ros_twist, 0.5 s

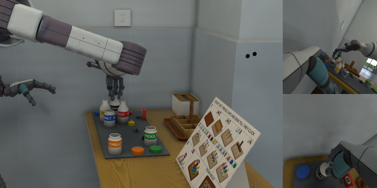R 708 -42 117, 5 2 -100, 95 30 5, 19, tips 21 36 153, 34 73 155, 9 77 154. L 373 115 140, 35 -85 -38, -92 -25 -29, 119, tips 21 14 152, 30 -130 154, 6 -130 154. Base. Camera -662 -1641 672, 68 69 -25, 72 -70 2

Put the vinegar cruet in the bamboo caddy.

right_twist: {linear: {x: 0.002, y: -0.001, z: 0.032}, angular: {x: 0.00, y: 0.00, z: 0.00}}
right_gripper: {position: 0.000}
right_thumb: {thumb_x: 0.003, thumb_y: 0.023, thumb_z: -0.008}
right_index: {index_x: -0.002, index_y: -0.011, index_z: -0.006}
right_middle: {middle_x: -0.001, middle_y: -0.012, middle_z: -0.006}
left_twist: {linear: {x: 0.000, y: 0.000, z: 0.000}, angular: {x: 0.00, y: 0.00, z: 0.00}}
left_gripper: {position: 0.119}
left_thumb: {thumb_x: 0.000, thumb_y: 0.000, thumb_z: 0.000}
left_index: {index_x: 0.000, index_y: 0.000, index_z: 0.000}
left_middle: {middle_x: 0.000, middle_y: 0.000, middle_z: 0.000}
cmd_vel: {linear: {x: 0.000, y: 0.000}, angular: {z: 0.000}}
